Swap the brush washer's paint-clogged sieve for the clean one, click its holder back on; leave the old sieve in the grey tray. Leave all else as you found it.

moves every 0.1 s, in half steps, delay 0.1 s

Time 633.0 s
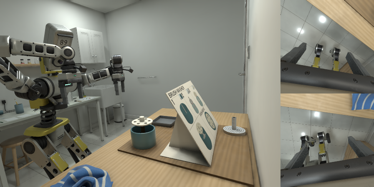C510 R417534429500600500480500402110e356471390 L462541502500600500480500402110e445503570

hold
B500500503
B500500511
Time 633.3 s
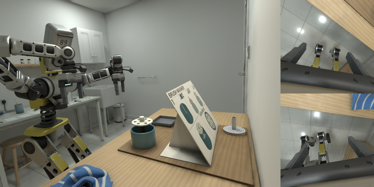C510 R417534429500600500480500402110e356471390 L462541502500600500480500402110e445503570

B500500523
B500500534
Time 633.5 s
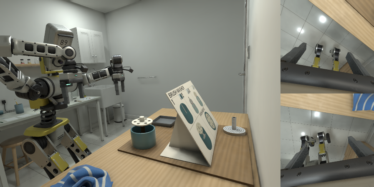C510 R418534430500600500482500402110e358471390 L462541505500600500482500402110e444503571

R502500502 L500500502 B500500545
L500500502 B500500554
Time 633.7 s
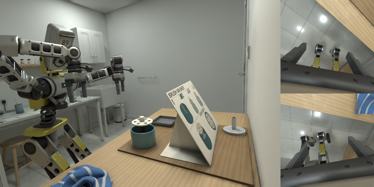C510 R423534434500600500488500401110e363471391 L462541511500600500488500401110e441503576

B500500562
L500500502 B500500568
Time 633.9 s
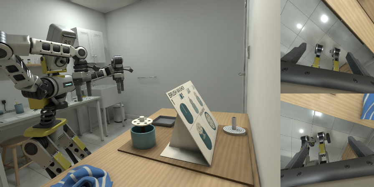C510 R428534441500600500497500400110e372471392 L461541521500600500497500400110e435503583

B500500574
B500500577
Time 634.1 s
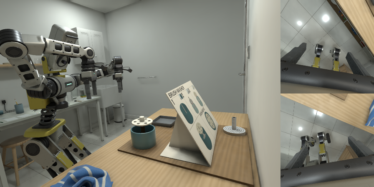C510 R435534449500600500507500400110e384471395 L459541533500600500507500400110e426503591

B500500579
B500500579
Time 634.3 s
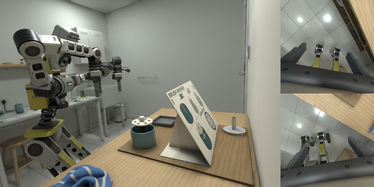C510 R441534460500600500519500402110e396471400 L454541545500600500519500402110e416503600

B500500578
B500500574
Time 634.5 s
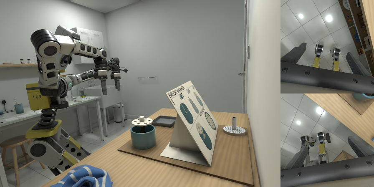C510 R445534471500600500530500405110e408470406 L449541558500600500530500405110e404503607

B500500569
R500500500 B500500562
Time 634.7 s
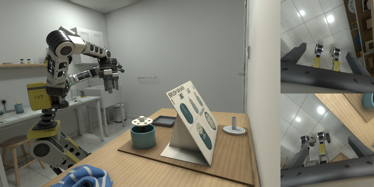C510 R448534482500600500541500409110e419470413 L442541568500600500541500409110e392503612

B500500555
B500500546
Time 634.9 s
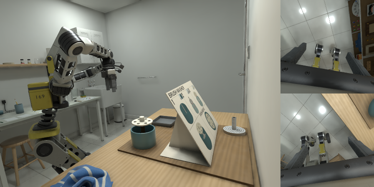C510 R450534491500600500549500413110e428470420 L436541576500600500549500413110e381504616

B500500535
R500500498 L502500498 B500500524
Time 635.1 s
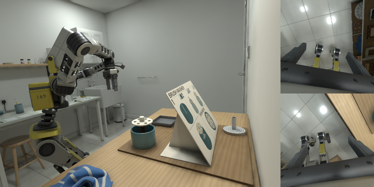C510 R451534497500600500555500416110e434470426 L431541582500600500555500416110e373504618

B500500513
R500500498 B502500502
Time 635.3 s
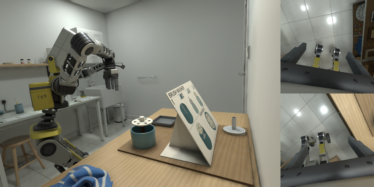C510 R451534500500600500557500418110e437470429 L429541584500600500557500418110e369503618

B510500493
B521500485
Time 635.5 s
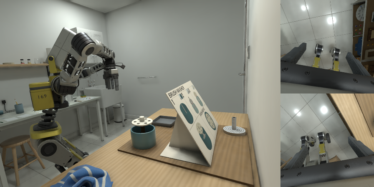C510 R451533500500600500557500418110e437471430 L429541584500600500557500418110e368503619

B532499479
R502502500 L504502501 B542499472
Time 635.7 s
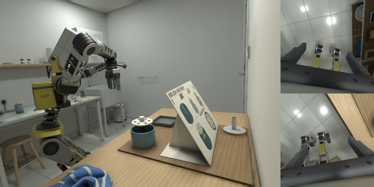C510 R455533501500600500555500416110e439471430 L436541585500600500555500416110e374503620

B551499467
B557498462
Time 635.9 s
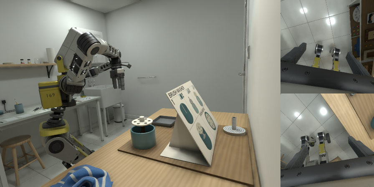C510 R463533501500600500551500414110e443471432 L447541586500600500551500414110e386503624

B562497459
R502500498 L500500498 B565497456
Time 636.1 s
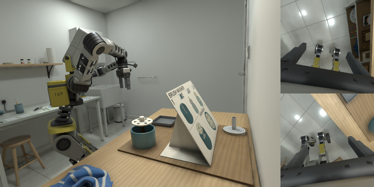C510 R473534502500600500546500411110e449471433 L463541588500600500546500411110e402503629

B567497455
B567498455
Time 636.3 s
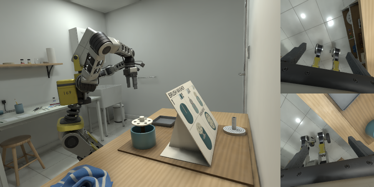C510 R485534501500600500540500408110e456471434 L480541587500600500540500408110e422503632

B564498457
B560498460
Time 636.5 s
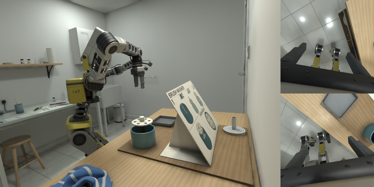C510 R497534500500600500534500406110e463471435 L498541587500600500534500406110e443503635

B554498464
B546498469
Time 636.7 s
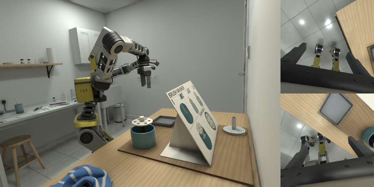C510 R507534498500600500528500404110e470471436 L513541585500600500528500404110e462503637

B537499474
B527499481
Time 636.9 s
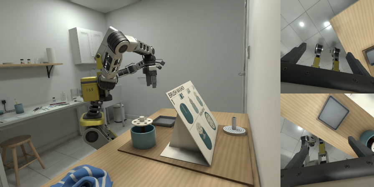C510 R515534496500600500524500403110e475471436 L525541583500600500524500403110e477503637

B517500489
R498500502 B507500495
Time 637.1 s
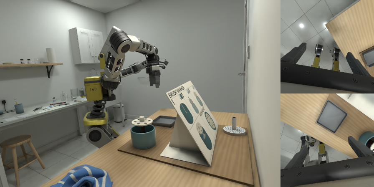C510 R519534495500600500521500402110e478471435 L531541581500600500521500402110e487503636

L498498502 B500500496
B499500491
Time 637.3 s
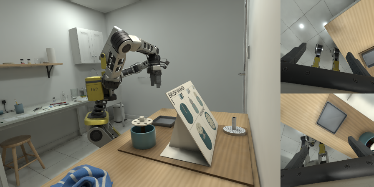C510 R520534495500600500520500402110e479471436 L532541581500600500521500402110e490503636

B500500484
B500500476
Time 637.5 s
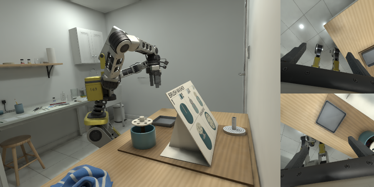C510 R518534493500600500519500402110e478471435 L532541579500600500519500402110e490503635

R500500498 B500500470
L498500498 B501500464
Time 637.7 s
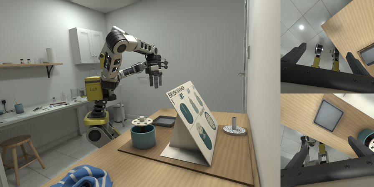C510 R517534490500600500515500401110e474471433 L534541575500600500515500401110e493503633

B501500458
B500500452
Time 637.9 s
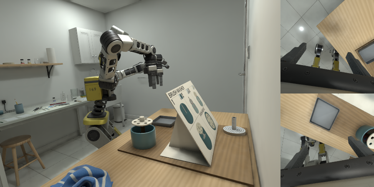C510 R514534485500600500510500400110e469471431 L536541569500600500510500400110e498503630

L500500498 B500500446
B500500441
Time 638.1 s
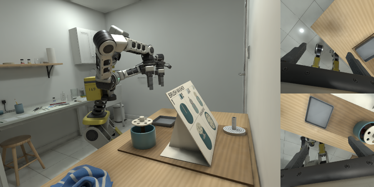C510 R510534478500600500502500400110e461471428 L538541560500600500502500400110e505503624

B500500437
B500500433
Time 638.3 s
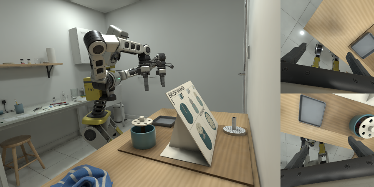C510 R504534471500600500493500400110e451471426 L540541550500600500493500400110e512503617

R498500500 B500500429
B500500425
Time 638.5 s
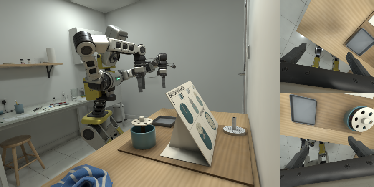C510 R496534464500600500483500402110e440471424 L540541539500600500483500402110e520503608

B500500422
B500500419
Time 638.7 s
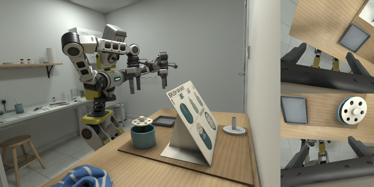C510 R487534456500600500471500404110e427471423 L540541526500600500471500404110e527503598

B500500417
B500500416
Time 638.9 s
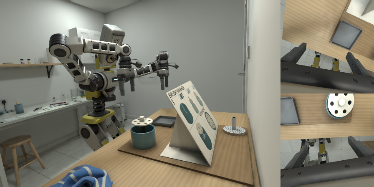C510 R477534450500600500460500408110e413471424 L537541512500600500460500408110e534503585

B500500415
B500500415
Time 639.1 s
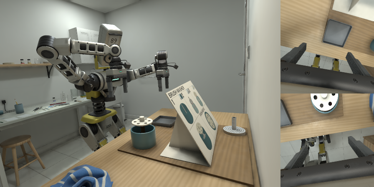C510 R465534444500600500448500414110e399471427 L533541498500600500449500414110e539503571

B500500415
B500500416
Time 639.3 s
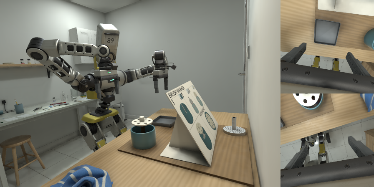C510 R453534440500600500438500422110e385471432 L527541485500600500438500422110e542503557

B500500417
B500500418
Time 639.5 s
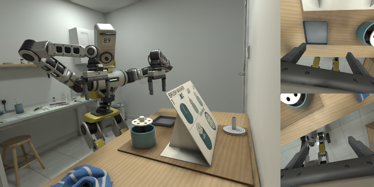C510 R440534438500600500428500430110e372471438 L520541473500600500428500430110e544503542

B500500420
B500500423
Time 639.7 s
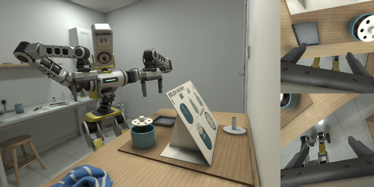C510 R428534437500600500420500440110e360471446 L511541462500600500420500439110e543503528

B500500426
B500500430
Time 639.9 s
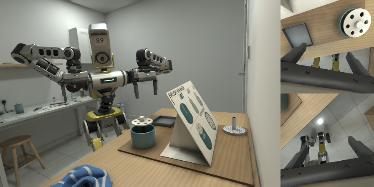C510 R416534438500600500414500449110e349471455 L502541453500600500414500449110e541503514

B500500434
B500500439
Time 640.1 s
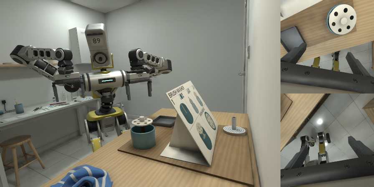C510 R406534440500600500409500458110e341471464 L492541446500600500409500458110e538503502

B500500444
B500500449
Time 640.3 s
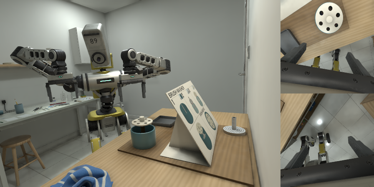C510 R397534442500600500406500467110e334471472 L484541441500600500406500467110e534503492

B500500454
B500500460
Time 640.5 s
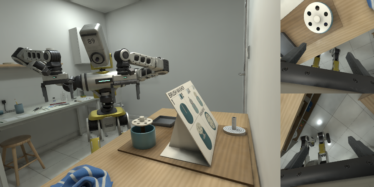C510 R390534445500600500403500474110e329471480 L476541437500600500403500474110e530503484

B500500466
L502500500 B500500473
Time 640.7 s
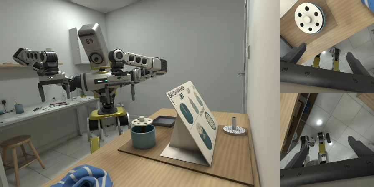C510 R385534447500600500402500479110e326471486 L470541434500600500402500479110e527503478

B500500480
R502500498 B500500486
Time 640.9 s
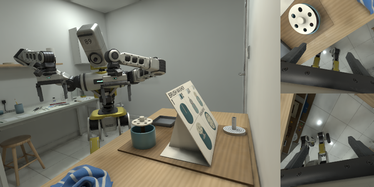C510 R381534449500600500401500483110e324471491 L467541433500600500401500483110e524503474

L502500500 B500500492
hold
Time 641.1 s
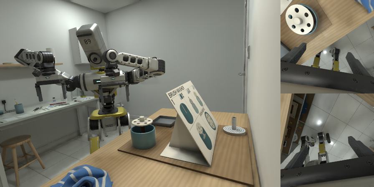C510 R380534449500600500401500485110e323471493 L465541432500600500401500485110e523503472

hold
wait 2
R486508500498500500500 L500500500500470500500e501478506
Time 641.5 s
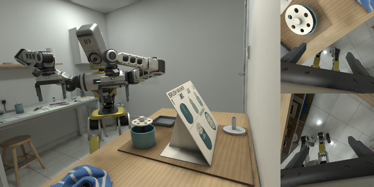C510 R380534450500600500401500485110e323471493 L465541432500600500401500485110e523503471

R470516499496498499500 L500500500500436500500
R452526499494496499500 L500498500500410500500
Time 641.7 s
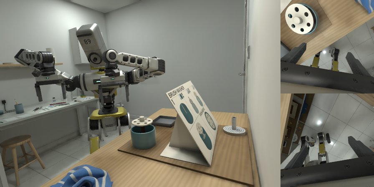C510 R379534449500600499401500485110e322472494 L465541432500600500403500477110e523502472

R442532493492496499496 L500500500500396500500e501484506
R435540488488496498500 L500500500500388500500
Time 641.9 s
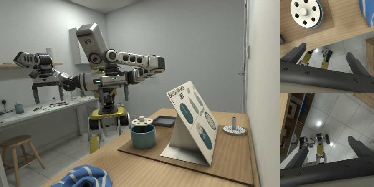C510 R374537449500600497401500484110e318476496 L465541432500600500415500447110e523500472

R431544485488494498497 L500500500500388500500
R435548478486492498500 L500500500500388500500
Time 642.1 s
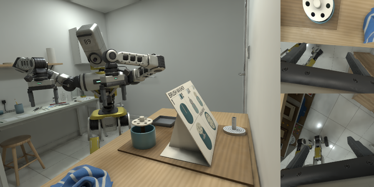C510 R367541448501600493402500482106e311484499 L465541432500600500443500418110e523498473

R438552472486492498497 L500500500500388500500
R446550469484492498500 L500500500500396500500e499482506
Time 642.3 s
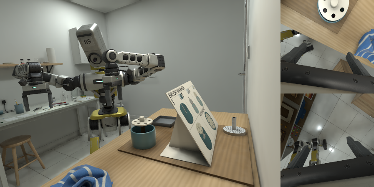C510 R360546446503599489402501479103e306496502 L465541432500600500481500402110e523497473

R457548465484492498495e495688491 L500500500500402500500
R473548463484490498500 L498498500500400500500
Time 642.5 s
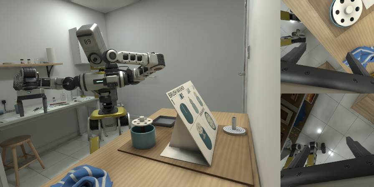C510 R354552443505598483403501476100e302516502 L465541432500600500520500402110e523495474

R487548464482490497496 L500500500500394500500
R516538462481488495500 L500500500500390500500
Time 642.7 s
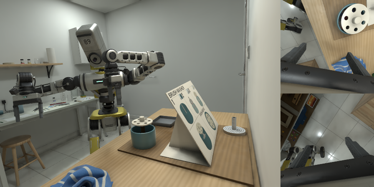C510 R351557439507597478404501472095e304532501 L465541432500600500554500416110e523494474

R544528462481486495497 L500500500500388500500
R568518468481486495500e503492480 L502500500500388500500
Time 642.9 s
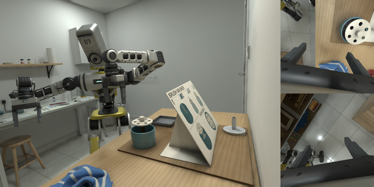C510 R352561435510595471405501468091e305538502 L465541432500600500583500445110e522492475

R579510474483488493497e509506467 L500500500500388500500
R586504479485488492500e524532451 L500500500500388500500
